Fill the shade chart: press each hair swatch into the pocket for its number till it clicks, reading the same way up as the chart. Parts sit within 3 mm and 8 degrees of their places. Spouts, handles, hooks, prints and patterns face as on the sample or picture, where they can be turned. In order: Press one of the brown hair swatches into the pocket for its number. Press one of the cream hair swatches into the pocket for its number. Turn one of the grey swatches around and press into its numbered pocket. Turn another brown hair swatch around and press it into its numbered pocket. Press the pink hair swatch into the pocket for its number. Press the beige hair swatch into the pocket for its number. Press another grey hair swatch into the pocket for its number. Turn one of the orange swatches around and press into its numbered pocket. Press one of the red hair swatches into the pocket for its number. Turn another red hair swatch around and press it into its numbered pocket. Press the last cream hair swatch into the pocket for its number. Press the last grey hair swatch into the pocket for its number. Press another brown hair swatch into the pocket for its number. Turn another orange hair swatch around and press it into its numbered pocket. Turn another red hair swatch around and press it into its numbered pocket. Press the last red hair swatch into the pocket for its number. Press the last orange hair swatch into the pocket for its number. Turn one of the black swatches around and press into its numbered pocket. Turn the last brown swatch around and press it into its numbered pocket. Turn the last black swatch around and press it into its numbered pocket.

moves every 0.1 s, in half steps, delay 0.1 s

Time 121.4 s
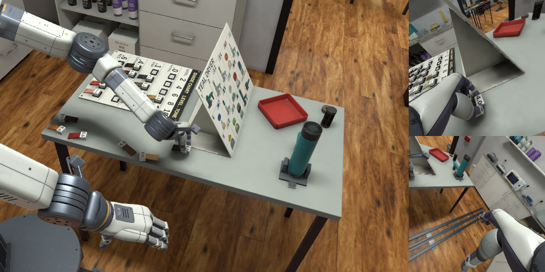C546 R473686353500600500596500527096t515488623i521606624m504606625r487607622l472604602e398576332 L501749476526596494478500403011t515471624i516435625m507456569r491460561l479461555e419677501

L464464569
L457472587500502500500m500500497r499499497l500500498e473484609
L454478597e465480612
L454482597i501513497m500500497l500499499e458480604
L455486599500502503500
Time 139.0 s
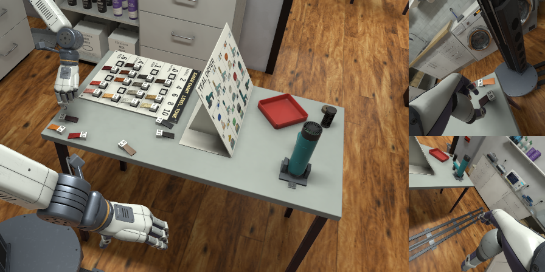C546 R473686353500600500596500527096t515488623i521606624m504606625r487607622l472604602e397576332 L390740511500600501504499600020t515478625i515429625m507456573r490461565l478461559e341647577

L491516495
hold
L500504500
hold
hold
L497520495
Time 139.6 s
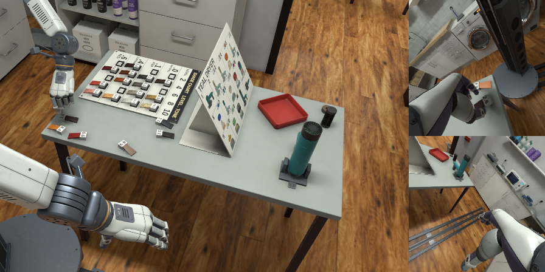C546 R473686353500600500596500527096t515488623i521606624m504606625r487607622l472604602e398576333 L387743509500600501503499600020t515478625i515429625m507456574r490460566l478461560e341648576

L493538489
L493546489
L497540495t500493500i500504501
L498526499498498499500
L498512499i500504500
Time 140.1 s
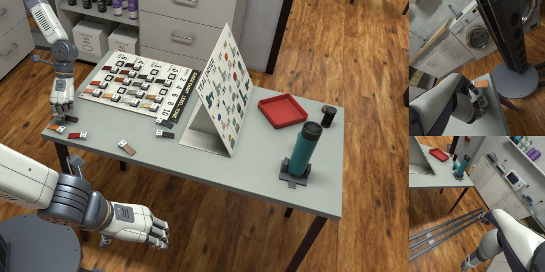C546 R473686353500600500596500527096t515488623i521606624m504606625r487607622l472604602e398576333 L387751507500600501503499600019t515477625i515430625m507456574r490460566l478461560e346652576

L500502500500500500500t500494500i500507500
Lt500498499i500503499
Lt501494498i501508498m500500499r500500499l501500499
Lt501489496i502512496m500500497r500500497l501500497
Lt501486496i502513496
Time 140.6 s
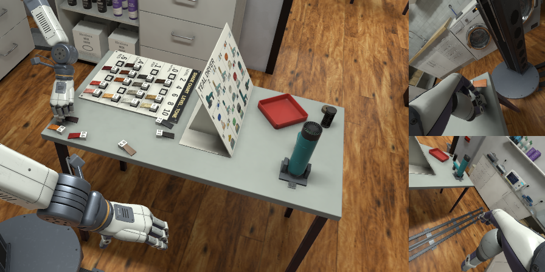C546 R473686353500600500596500527096t515488623i521606624m504606625r487607622l472604602e398576333 L386752507500600500502500600012t515472625i515434626m507456574r490460566l479461560e347652576

L500496500m500500497r500500497
L500484500m500500497r500500497l501500497
L500470503500496500500m500500497
L509462521500480500500m500500497r500500497
L519460540500462500500m500500497r500500497l500500498
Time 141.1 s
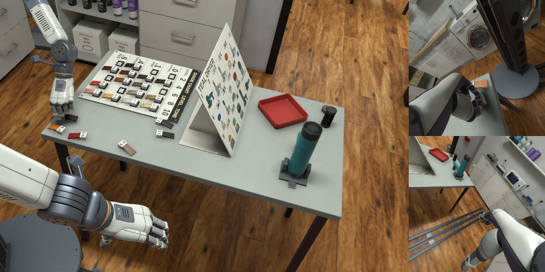C546 R473686353500600500596500527096t515488623i521606624m504606625r487607622l472604602e398576333 L387749507500600500502500600011t515471624i515435625m507456570r491460561l479461555e345651576

L526466562500442500500
L531472574500430500500m500500497r499499498l500500498
L535480580500424500500
L536484581500422500500m500500497l500499498
L536488581500422500500
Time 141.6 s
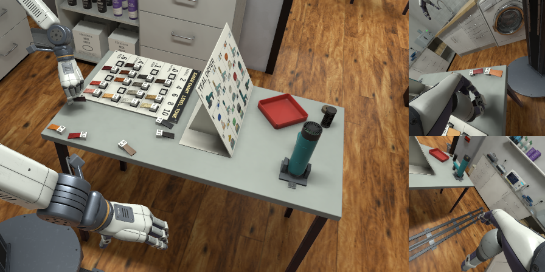C546 R473686353500600500596500527096t515488623i521606624m504606625r487607622l472604602e397576332 L393741522500600500455500589011t515471624i515435625m507456565r490460558l479461553e327645575

L535490580500424500500m500499498r500499499
L533492575500428500500
L531492571501432498500r500499499l500499499
L529494567501436498500
L529496564500436500500
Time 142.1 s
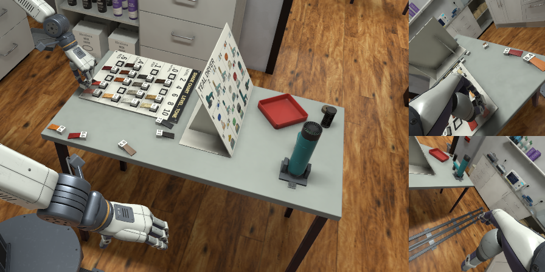C546 R473686353500600500596500527096t515488623i521606624m504606625r487607622l472604602e397576333 L401739541500600500410500544012t515471624i515435625m507455563r490459557l479459551e318642573

L529496567500436500500t502486496r500498499l500499500
L533496573500432500500
L535498580500424500500
L536498581501422498500
L536500581501422498500
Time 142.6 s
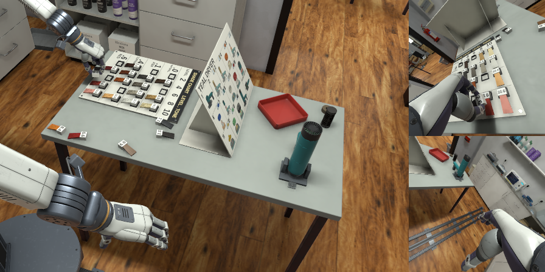C546 R473686353500600500596500527096t515488623i521606624m504606625r487607622l472604602e398576333 L410738561500600499402499482011t515471624i515434625m507455563r490457556l478458551e321643574

L536502581500422500500
L536506581500422500500e565508513
L536510581500422500500e579506512
L536512578502424501500
L533516573502430501500
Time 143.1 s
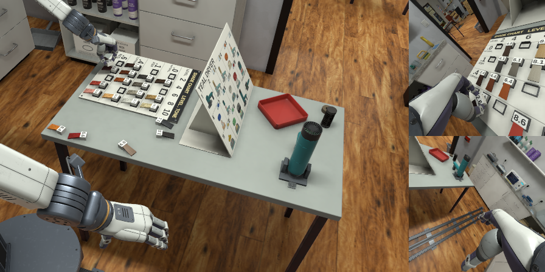C546 R473686353500600500596500527096t515488623i521606624m504606625r487607622l472604602e398576333 L418739579500600499429500429011t515471624i515434625m507455563r490457556l478458551e333644576

L527518560502438501500
L521522547500454500500
L514524533500466500500
L507522519500480500500
L503516508
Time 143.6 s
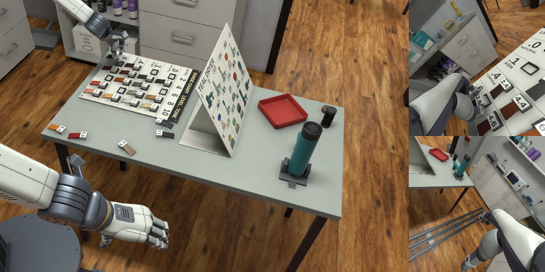C546 R473686353500600500596500527096t515488623i521606624m504606625r487607622l472604602e398576333 L425745594500600500472500404011t515471624i515434625m507455563r490457556l478458551e351648576

L502508501
hold
hold
L497508500t501485496i502515496
L497516500t501483495i503516495
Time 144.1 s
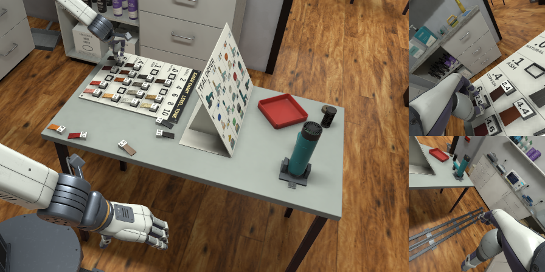C546 R473686353500600500596500527096t515488623i521606624m504606625r487607622l472604602e398576333 L425746594500600500473500404011t515471624i515434625m507455563r490457556l478458551e351648576

L500518500i503517495
L504512498
L503506497
L501504496
L501504496
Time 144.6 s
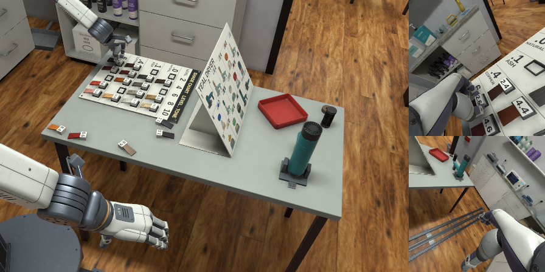C546 R473686353500600500596500527096t515488623i521606624m504606625r487607622l472604602e398576333 L425749594500600500474500404011t515471624i516434625m507455563r490457556l478458551e353649576

L501504496
L500506497
L500508500
L500508500
hold
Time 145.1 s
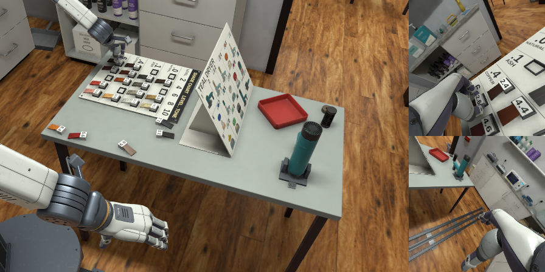C546 R473686353500600500596500527096t515488623i521606624m504606625r487607622l472604602e398576333 L425750594500600500474500404011t515470624i515434625m507455563r490457556l478458551e353650576

hold
L498512499t503481494i503521493
L498522499t504476492i504525491e515506497
L500524497t504476491i504526490e515504497
L500526497
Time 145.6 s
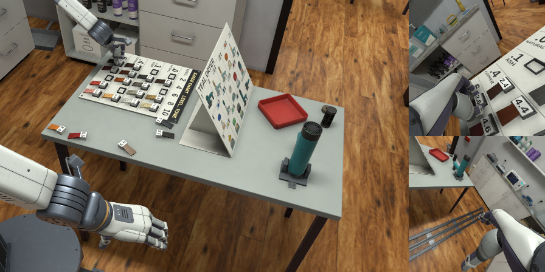C546 R472686353500600500596500527096t515488623i521606624m504606625r487607622l472604602e398576333 L425751594501600500474501404010t515470624i516434625m507455563r490457556l478458551e354650576

hold
hold
L498512499t503481495i504520494
L498502499t501494499i501507499
L500502500t500501500i500499500
L501500498t499503500i499497500
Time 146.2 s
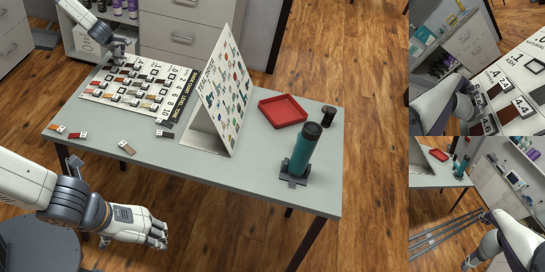C546 R473686353500600500596500527096t515488623i521606624m504606625r487607622l472604602e398576332 L425751594501600500474500404011t514470624i516434625m507455563r490457556l478458551e354650576

L500488497t500504500i500496500
L500474494500504500500
L497464476500520500500
L493464452500538500500t500502500m500501502r500501501l500501501
L489470427500558500500t501502500m500501505r500501502
